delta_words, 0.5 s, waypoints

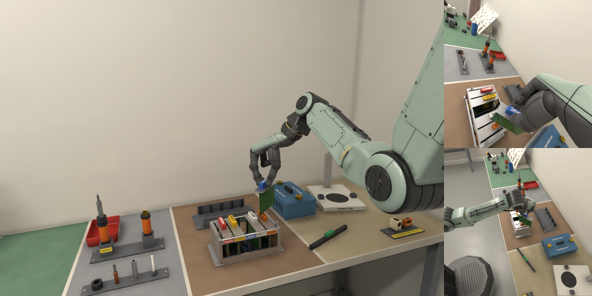R 116 318 789, -6 100 -3, -79 -3 61, 8, tips 19 40 149, 30 67 151, 8 68 149, -13 52 67. Base. Camera 1340, -1 26 97, 100 5 0

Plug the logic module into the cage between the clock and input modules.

R left 15 up 1 near 5 cw 36 close 8t506528490i497483494m499489494r500500500 B500500500
